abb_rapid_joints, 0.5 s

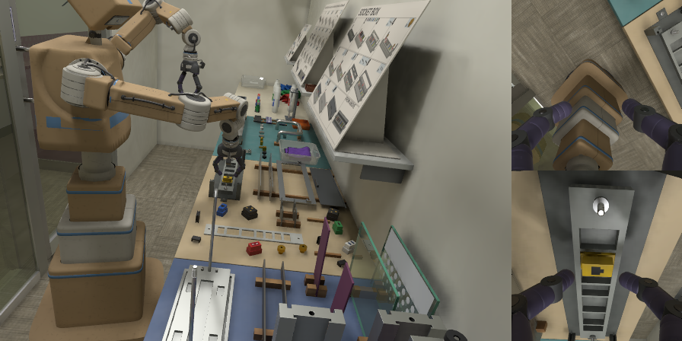R joints 82 10 -85 62 -72 -2 -26, 486 -72 58, 8 30 -95, -97 25 0, 44, tips 0 -31 146, 0 30 146. L joints 143 30 -118 115 -72 39 -55, 345 237 282, 0 0 -100, 70 -71 0, 50, tips 0 34 146, 0 -33 147. Torso joints 471. Base. Camera 234 -1282 627, 26 88 -40, 96 -23 12
T_ROB_R: MoveAbsJ [82.2,10.1,-84.6,61.8,-72.1,-2.4,-26.3], vmax, fine, tool0;
T_ROB_R: g_MoveTo 44.2;
T_ROB_R: Set_thumb [0.0,-30.6,146.0];
T_ROB_R: Set_index [0.0,30.2,146.3];
T_ROB_L: MoveAbsJ [142.9,30.0,-118.3,114.5,-71.8,39.1,-55.4], vmax, fine, tool0;
T_ROB_L: g_MoveTo 49.9;
T_ROB_L: Set_thumb [0.0,33.6,146.2];
T_ROB_L: Set_index [0.0,-32.9,146.9];
Set_torso [471.2];
Set_base [0.0,0.0,0.0];

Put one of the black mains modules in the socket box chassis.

T_ROB_R: MoveAbsJ [83.5,10.9,-83.6,63.7,-74.0,-2.0,-24.9], vmax, fine, tool0;
T_ROB_R: g_MoveTo 44.5;
T_ROB_R: Set_thumb [0.0,-31.1,145.9];
T_ROB_R: Set_index [0.0,30.6,146.3];
T_ROB_L: g_MoveTo 50.3;
T_ROB_L: Set_thumb [0.0,33.9,146.2];
T_ROB_L: Set_index [0.0,-33.3,146.9];
